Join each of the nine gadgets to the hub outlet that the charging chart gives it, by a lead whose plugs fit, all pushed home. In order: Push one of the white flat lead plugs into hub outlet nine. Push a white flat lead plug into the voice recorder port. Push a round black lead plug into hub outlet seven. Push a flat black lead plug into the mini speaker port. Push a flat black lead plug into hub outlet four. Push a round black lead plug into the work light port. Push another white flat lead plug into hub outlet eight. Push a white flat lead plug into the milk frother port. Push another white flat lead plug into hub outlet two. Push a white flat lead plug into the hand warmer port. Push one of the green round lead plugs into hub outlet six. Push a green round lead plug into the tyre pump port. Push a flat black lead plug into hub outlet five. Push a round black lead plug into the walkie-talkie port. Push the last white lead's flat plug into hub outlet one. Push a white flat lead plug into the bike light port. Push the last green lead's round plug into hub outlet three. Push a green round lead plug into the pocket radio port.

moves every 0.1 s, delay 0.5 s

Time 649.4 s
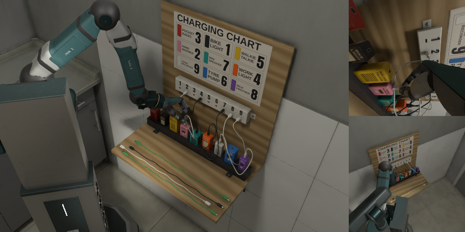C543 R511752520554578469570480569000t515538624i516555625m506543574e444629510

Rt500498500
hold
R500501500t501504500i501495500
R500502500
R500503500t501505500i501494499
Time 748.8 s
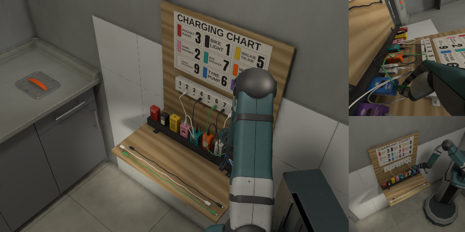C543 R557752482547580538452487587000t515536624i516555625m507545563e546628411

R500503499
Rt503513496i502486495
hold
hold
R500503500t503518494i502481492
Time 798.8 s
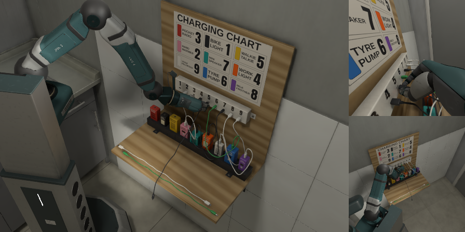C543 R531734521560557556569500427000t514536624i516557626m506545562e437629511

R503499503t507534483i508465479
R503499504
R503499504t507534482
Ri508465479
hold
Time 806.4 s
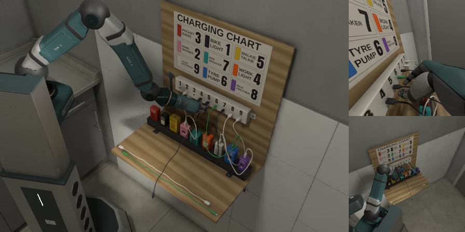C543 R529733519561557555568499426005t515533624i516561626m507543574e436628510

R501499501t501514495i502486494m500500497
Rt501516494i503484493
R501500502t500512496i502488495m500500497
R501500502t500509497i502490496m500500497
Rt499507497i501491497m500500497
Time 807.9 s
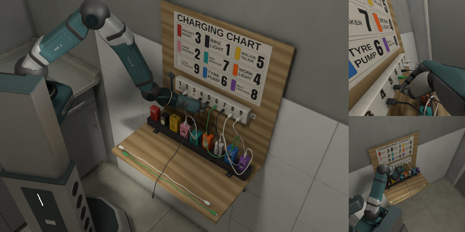C543 R530733519561557555568499426000t516540624i517552625m507544565e436628510

hold
hold
hold
hold
R503501503
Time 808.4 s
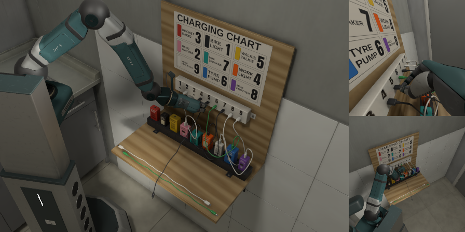C543 R530733519560558555568499427000t516542623i517552625m507545563e436628510

R504501504
R504501504
R504501504
hold
Ri503484494
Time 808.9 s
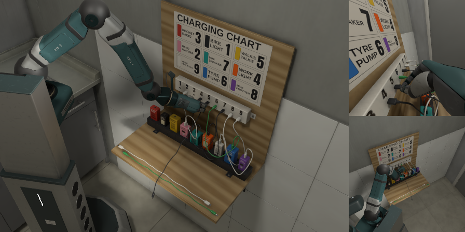C543 R530733519560558555568499427000t516543623i517553625m507545563e436628510

hold
hold
hold
Ri501484493
hold
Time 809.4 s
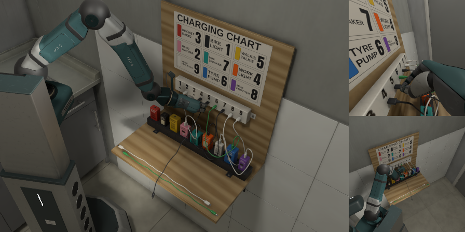C543 R530733519560557555568499427000t516543623i517553625m507545563e436628510

R504500505t499506497i499490495m500499502
R503500505t497494500i495503499m500498507
R501500503t497485501i495514500m500500508
R500500500500500500500t499483501i497515500m500500506
R499499497t500488501i498514500m500501503
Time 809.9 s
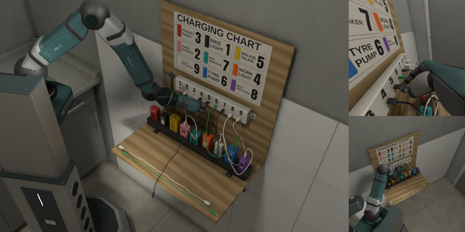C543 R530734519560558555568499427000t518542623i521552625m507545563e436628510

R497499496t500495500i499506500m500500502
R496497496500500500500t501499500i500500501
R495496495499501500500
R492493493t500501500i500498500m500499501
R489492491498501500500
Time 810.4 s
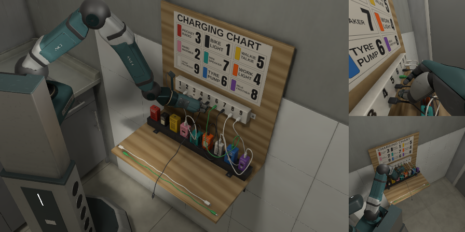C543 R530733520560558555568499427012t515528624i516565625m507544571e436628510

R484493486495500501500m500499501
R480497481490498503500
R475508476482495507500
R472520472476491511500
R471527469473489513500
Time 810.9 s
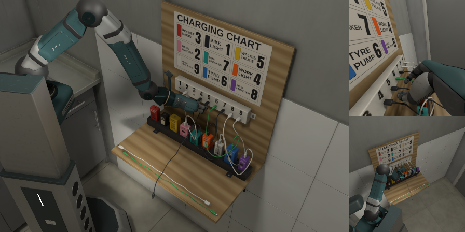C543 R527731516561558554567498426015t515526624i515567625m507544573e434626509

R472528470473487513500
R476524475478488511500
R482517481484491509500
R490509490492495505500
R497503496
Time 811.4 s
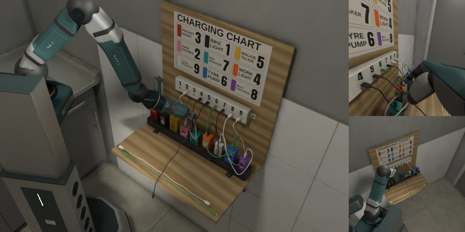C543 R514736504549578538574485435014t515527624i515567625m507543574e429621505

hold
hold
R500500500500500500500
B498500503
B494500507
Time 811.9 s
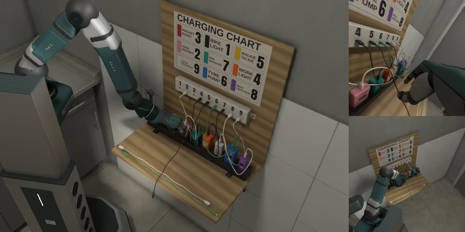C543 R504746494531593519586481453014t515527624i515567625m507543574e429622500

B489500512
B484500518
B479500523
B474499528
B470499533
R500500500 B466499537
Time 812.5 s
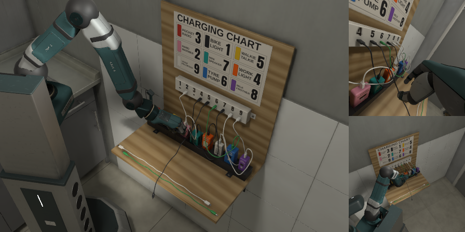C543 R504746494531593519587481454014t515527624i515567625m507543574e429622499

B462499541
B458498546
R500499500 B454498551
B450498554
R500500500 B446497557
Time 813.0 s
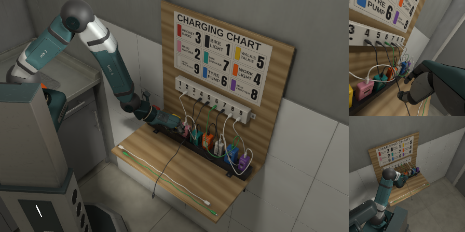C543 R501746494529593522591481462014t515527624i515567625m507543574e427622493

B443497563
R500500500 B440496565
B437496568
B435496570
B432495573
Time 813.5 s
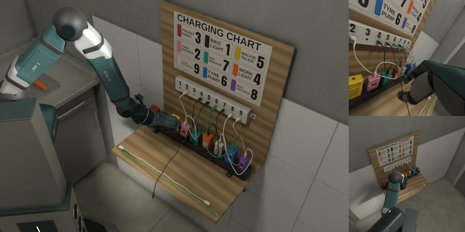C543 R497746495525593527596481480014t515527624i515567625m507543574e424622480

B430495576
B428495577
B427494579
B426494580
B425494580
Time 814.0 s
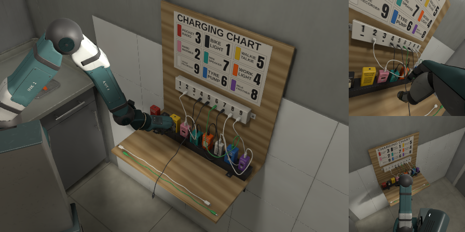C543 R492746494517593532598481505014t515527624i515567625m507543574e425622462

B424494581
B424494582
B423494582
B423493583
B424493582
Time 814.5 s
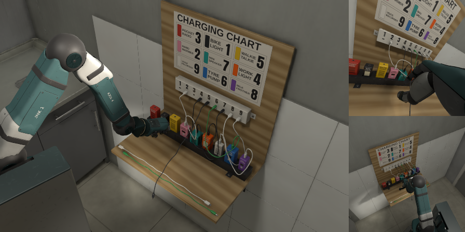C543 R485746491507593536592481533014t515527624i515567625m507543574e431622442

B425494580
B426494578
B427494578
B429494576
B430494574
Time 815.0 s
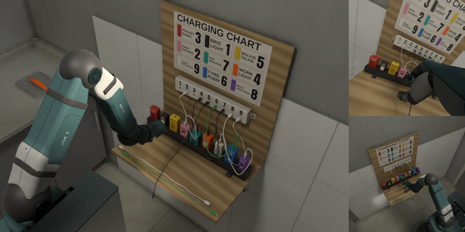C543 R480746487495593536577481560014t515527624i515567625m507543574e443622422

B433495571
B435495567
B439495564
B441496561
B445496556
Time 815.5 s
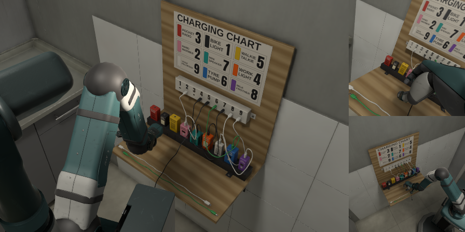C543 R477746481485593533556481580014t515527624i515567625m507543574e461622409

B448497553
B451497549
B455498544
B459498540
B463498536
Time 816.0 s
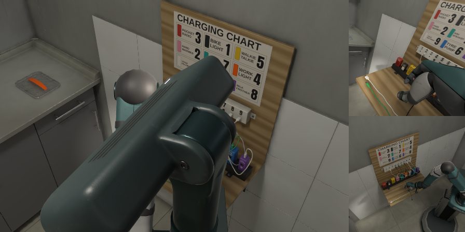C543 R475746475477593528534481592014t515527624i515567625m507543574e478622401

B467499532
R500500500 B472499525
R500500500 B476499521
B480499517
R500500501 B485500512
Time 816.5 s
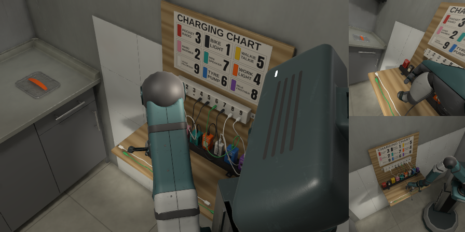C543 R475746471472593523516481597014t515527624i515567625m507543574e493622399

B490500508
B495500506
hold
R500500499
hold
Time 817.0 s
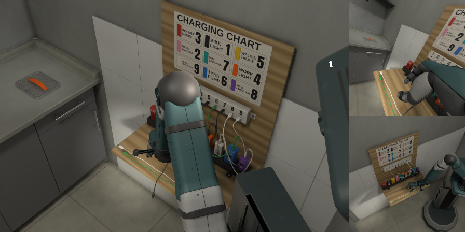C543 R476746469470593520507481598014t515527624i515567625m507543574e501622399

hold
hold
hold
hold
hold
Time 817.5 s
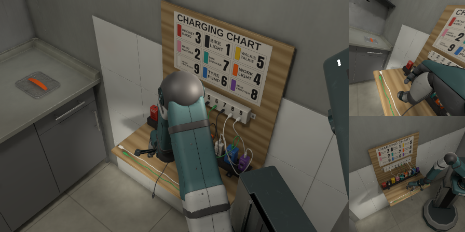C543 R477746469470593520506481598014t515527624i515567625m507543574e503622400

R498508496500495495500
R495518492500490489500
R491530488500483484500
R488538484501478480500
R487542482501475478500
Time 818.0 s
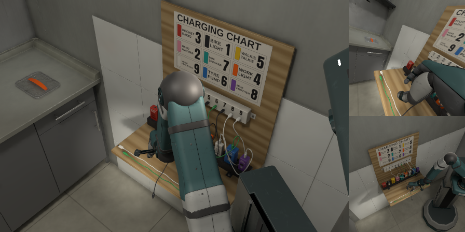C543 R476746469470593520505481598014t515527624i515567625m507543574e503622399

R488542481501474478500
R488542480501473478500
R488540481501474480500
R489533484501478484500
R492524488501484489500
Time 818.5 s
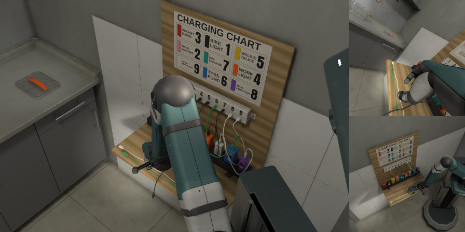C543 R473760463490598515473483595014t515527624i515567625m507543574e499628404

R496513493501491494500
R498504497
hold
hold
R501506499501499500500
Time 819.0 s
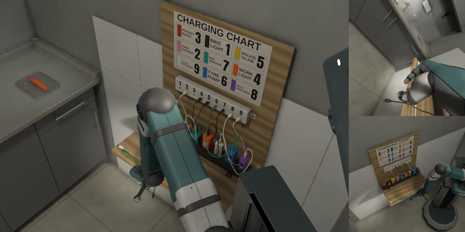C543 R469780454518596520431498573014t515527624i515567625m507543574e489641410

R503514499502498499500
R505522498504497498500
R506528498506495497500
R506531498507495497500
R507530498506495497500
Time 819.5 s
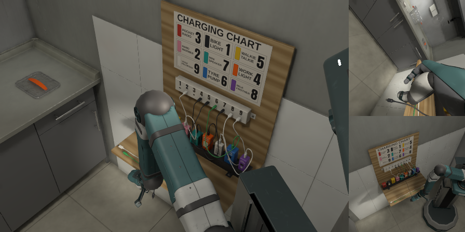C543 R468782453520596521428500569014t515527624i515567625m507543574e487644411

R508523502505497497500
R510516507504499497500
R511509511
R510505512501500498500
R509502507501500498500
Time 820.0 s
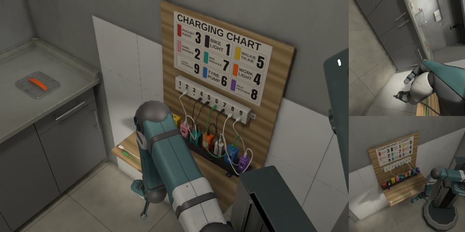C543 R471796453523592531423497563014t515527624i515567625m507543574e486656416

R509501501
R507501499501500499500
R505501499
R503500499
hold
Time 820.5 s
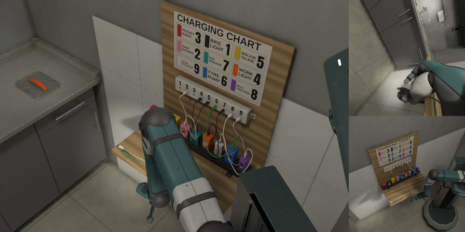C543 R476802457526589536422498562014t515527624i515567625m507543574e488666420

hold
hold
hold
hold
hold
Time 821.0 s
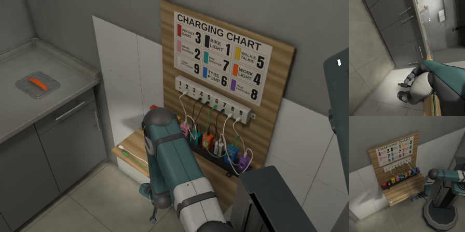C543 R479802457528589537422498562014t515527624i515567625m507543574e490666421

R499499502497503502500
R498498504494506504500
R497497506493507504500
R497497506493506504500
R498498503496504502500
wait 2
R500500500
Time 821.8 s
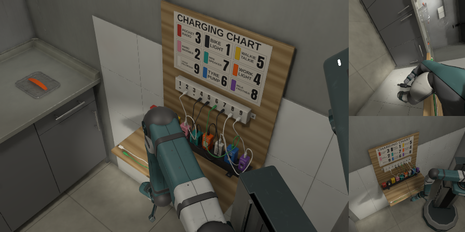C543 R479802458527591532424499566014t515527624i515567625m507543574e490665420

Rt500504500i500496500
hold
Rt500504500i500495500
Rt500504500i500495500
Ri501495500
Rt500503500i501495500
